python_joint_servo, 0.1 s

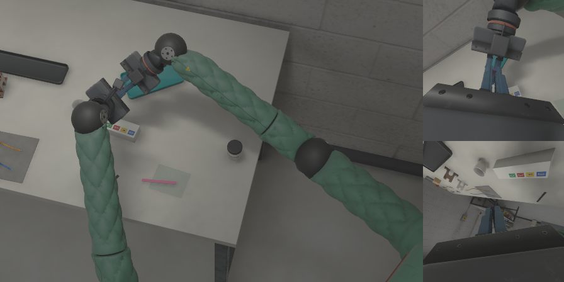R joints 63 3 -29 59 -109 75 93, 1054 91 161, 21 80 -57, -83 -16 -54, 7. L joints 56 18 -25 82 63 -74 117, 1019 86 217, 49 -68 -55, -83 -16 -54, 7. Torso joints 602. Camera 54 468 1746, 39 -28 -88, -58 -81 0
right.servo_j([1.094, 0.059, -0.507, 1.030, -1.909, 1.317, 1.625])
right.gripper.move(0.007)
left.servo_j([0.978, 0.309, -0.440, 1.433, 1.096, -1.296, 2.041])
left.gripper.move(0.007)
torso.move(0.602)

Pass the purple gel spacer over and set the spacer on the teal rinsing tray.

right.servo_j([1.093, 0.060, -0.505, 1.030, -1.908, 1.317, 1.625])
right.gripper.move(0.000)
left.servo_j([0.978, 0.311, -0.442, 1.435, 1.093, -1.296, 2.038])
left.gripper.move(0.047)
